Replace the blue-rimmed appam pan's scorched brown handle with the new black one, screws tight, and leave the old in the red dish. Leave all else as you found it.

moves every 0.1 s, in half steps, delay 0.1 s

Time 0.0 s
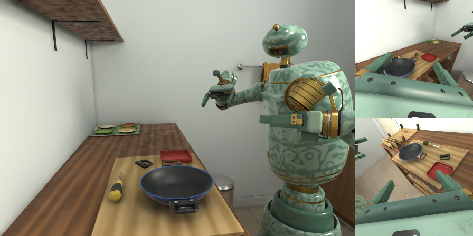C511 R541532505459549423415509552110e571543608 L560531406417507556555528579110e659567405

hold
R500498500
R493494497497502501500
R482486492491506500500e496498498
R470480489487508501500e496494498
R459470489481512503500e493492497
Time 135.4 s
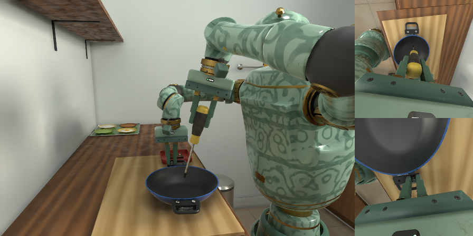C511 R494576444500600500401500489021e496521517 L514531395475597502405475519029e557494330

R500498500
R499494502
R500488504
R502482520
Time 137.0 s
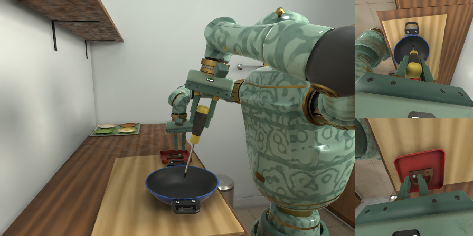C511 R502580492500600500402500480020e518521562 L514531395475597502405475519029e557494330

hold
hold
R502500501
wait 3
R500502500
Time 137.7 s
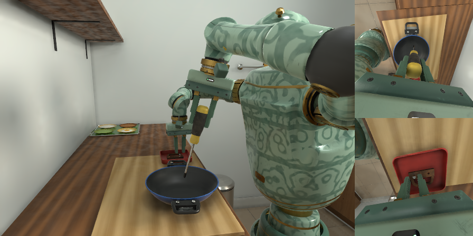C511 R502582492500600500402500481020e518522562 L514531395475597502405475519029e557494330

R500506500
R502512501
R502514501
R500510500499500502500
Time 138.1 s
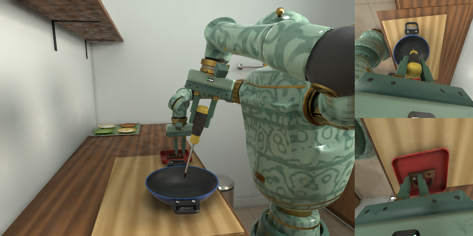C511 R502584492500600500402500481020e518522562 L514531395475597502405475519029e557494330

R500504500
hold
R502500501
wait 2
R500498500500500500487
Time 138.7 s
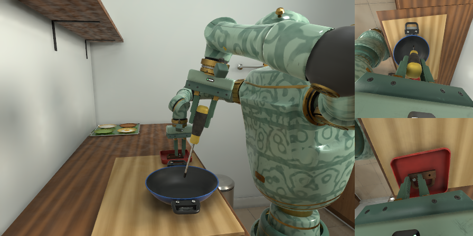C511 R502586492499600500402499481020e518523562 L514531395475597502405475519029e557494330

hold
hold
hold
hold
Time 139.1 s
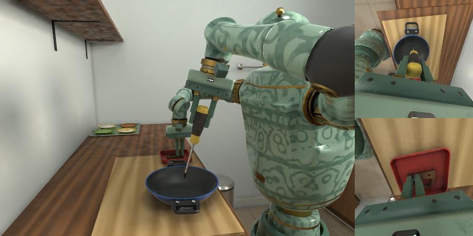C511 R501585492500600500402500481008e518523562 L514531395475597502405475519029e557494330

R503496499
R503490499
R500476500
R501462498
R502454486
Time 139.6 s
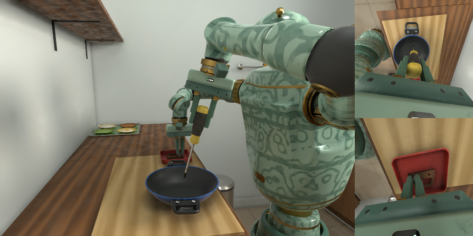C511 R502583492499600500402499481008e518522562 L514531395475597502405475519029e557494330

R501452468500502500500
R500460439500504500500
R502472416500506500500
R504482401500506500500
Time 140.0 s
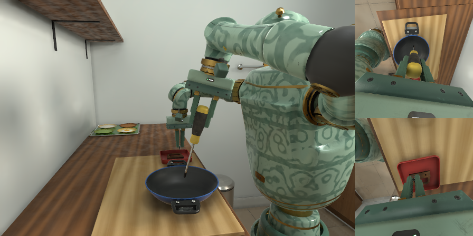C511 R502573484499600500402499482008e512518556 L514531395475597501405475519029e557494330

R504486395500508500500
R503492397500508500500
R505496404
R506504422497504501500
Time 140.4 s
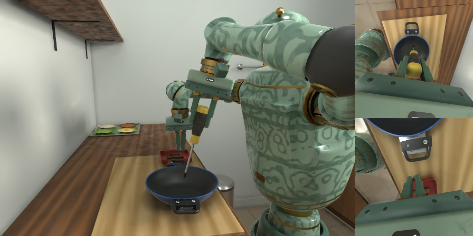C511 R502570462500600501401500488008e500518534 L514531395475597501405475519029e557494330

R504508441
R503510462
R502508479
R501504492
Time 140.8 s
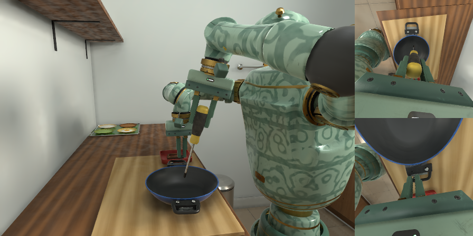C511 R503571448500600500401500489008e497519520 L514531395475597501405475519029e557494330

hold
hold
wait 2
R503500499
R503500497500502500500
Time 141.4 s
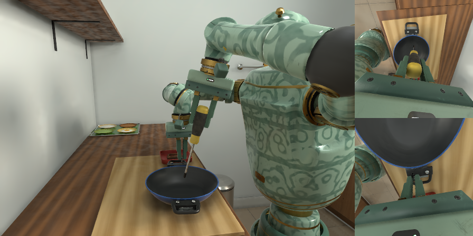C511 R503572447500600500401500489008e497520519 L514531395475597502405475519029e557494330

R502500494500504500500
R503500493500506500500
R505502493
R504504495500504500500
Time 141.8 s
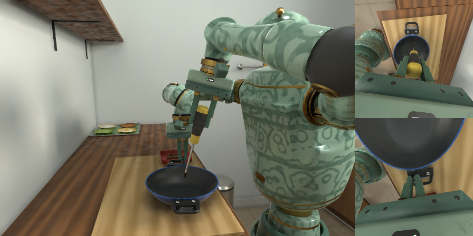C511 R504572446500600500400500493008e497520518 L514531395475597502405475519029e557494330

R503506497
R503506499
hold
R500502500
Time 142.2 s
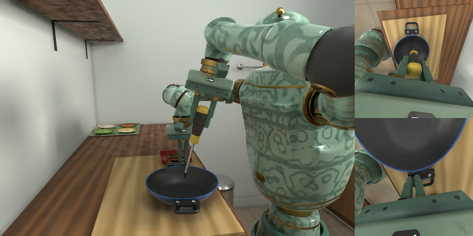C511 R504574445500600500400500494008e496521517 L514531395475597502405475519029e557494330

hold
hold
R502498501
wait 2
R502500501
hold
R504502502
R504502502
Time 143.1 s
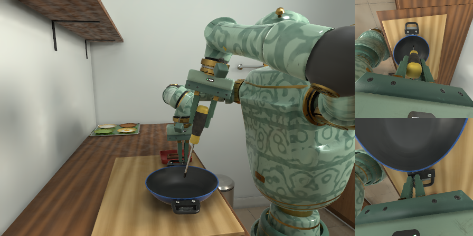C511 R504574445500600500400500494008e497521517 L514531395475597502405475519029e557494330

R506500501
R506500501
R506500501
R506500501
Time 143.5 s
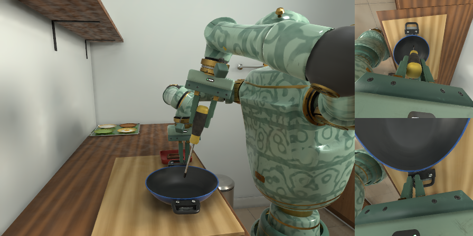C511 R505575445500600500400500494008e497522517 L514531395475597502405475519029e557494330

R506498501
hold
hold
hold
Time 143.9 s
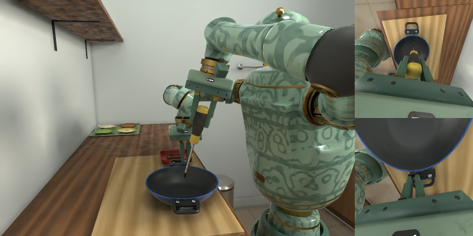C511 R506575445500600500400500494008e497522517 L514531395475597502405475519029e557494330

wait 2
R500500500
R500502500
hold
R500502500
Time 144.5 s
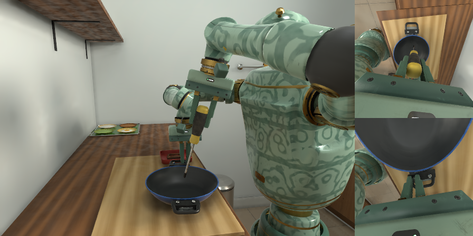C511 R506575445500600500400500494008e497522517 L514531395475597502405475519029e557494330

hold
R502500501
hold
hold
R502500501500500500512
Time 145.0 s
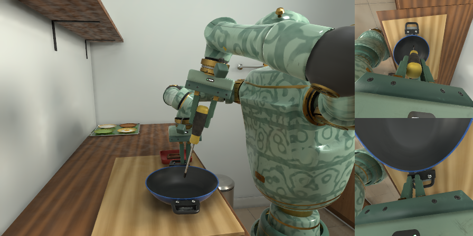C511 R506575445500600500400500494008e497522517 L514531395475597502405475519029e557494330

hold
hold
R500498500
R500496500
R500492500
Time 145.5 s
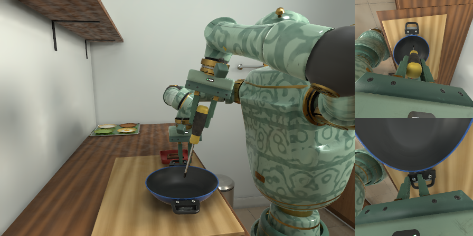C511 R506575445500600500400500494020e497522517 L514531395475597502405475519029e557494330

R502488501
R502484501
R502484501
R500488500
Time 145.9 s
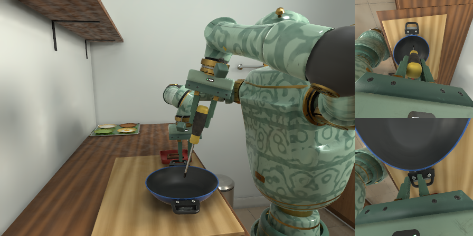C511 R506573445500600500400500494020e496521517 L514531395475597502405475519029e557494330

R500492500
hold
hold
hold
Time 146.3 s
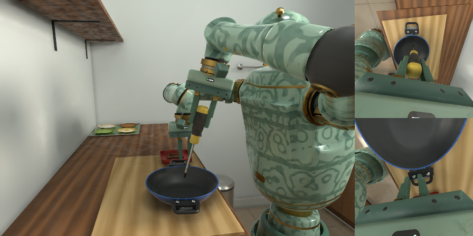C511 R506571445500600500400500494020e496520517 L514531395475597502405475519029e557494330

R499498502492500499540
R498496506481500498540
R494492513464502497540
R493490517447502497533 L500498504
